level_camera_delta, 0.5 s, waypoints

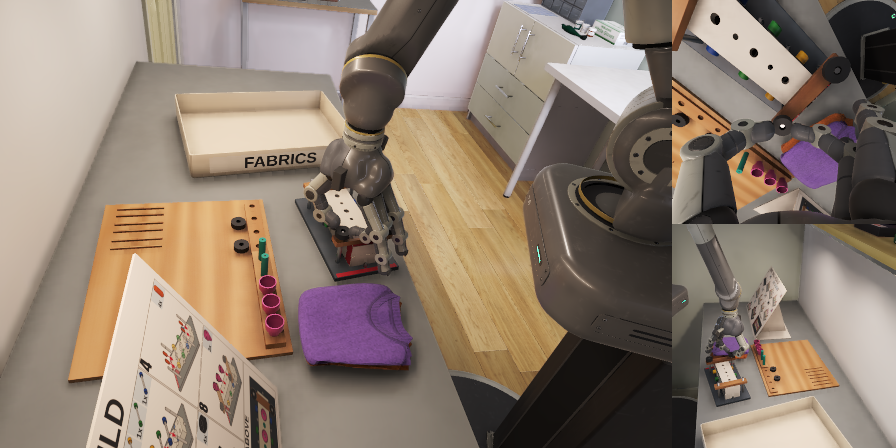R 83 502 608, 0 100 0, 86 0 -52, 19, tips 0 -24 158, 30 98 175, 0 18 160, -30 95 176. Camera 588, 9 62 78, 99 -14 0

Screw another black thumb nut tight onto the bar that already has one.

R498500499500562500485t500509495i500501499m500486494r500500500
